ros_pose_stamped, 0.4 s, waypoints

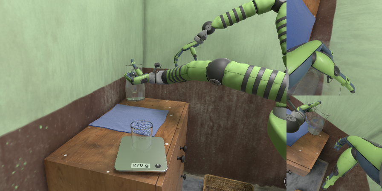R 609 -392 234, 0 0 -100, 100 0 0, 118, tips 15 -28 141, 23 111 144, 6 111 144. L 934 -133 218, 91 -30 29, -41 -77 50, 46, tips 40 31 137, 18 -29 75, 4 -31 65. Camera 486 935 421, 29 -91 -29, -95 -30 1
right_pose: {position: {x: 0.6085, y: -0.3922, z: 0.2339}, orientation: {x: 0.709, y: 0.706, z: 0.000, w: 0.002}}
right_gripper: {position: 0.1181}
right_thumb: {thumb_x: 0.0153, thumb_y: -0.0281, thumb_z: 0.1407}
right_index: {index_x: 0.0231, index_y: 0.1106, index_z: 0.1437}
right_middle: {middle_x: 0.0059, middle_y: 0.1106, middle_z: 0.1439}
left_pose: {position: {x: 0.9336, y: -0.1333, z: 0.2179}, orientation: {x: 0.592, y: 0.068, z: 0.729, w: 0.335}}
left_gripper: {position: 0.0460}
left_thumb: {thumb_x: 0.0405, thumb_y: 0.0311, thumb_z: 0.1373}
left_index: {index_x: 0.0183, index_y: -0.0294, index_z: 0.0749}
left_middle: {middle_x: 0.0045, middle_y: -0.0305, middle_z: 0.0653}

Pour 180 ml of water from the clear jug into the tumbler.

right_pose: {position: {x: 0.6083, y: -0.3923, z: 0.2341}, orientation: {x: 0.709, y: 0.706, z: 0.000, w: 0.002}}
right_thumb: {thumb_x: 0.0154, thumb_y: -0.0281, thumb_z: 0.1411}
right_index: {index_x: 0.0236, index_y: 0.1108, index_z: 0.1438}
right_middle: {middle_x: 0.0059, middle_y: 0.1103, middle_z: 0.1439}
left_pose: {position: {x: 0.9212, y: -0.1083, z: 0.2364}, orientation: {x: 0.595, y: 0.066, z: 0.725, w: 0.341}}
left_gripper: {position: 0.0311}
left_thumb: {thumb_x: 0.0289, thumb_y: 0.0243, thumb_z: 0.1414}
left_index: {index_x: 0.0223, index_y: -0.0326, index_z: 0.0695}
left_middle: {middle_x: 0.0049, middle_y: -0.0289, middle_z: 0.0621}
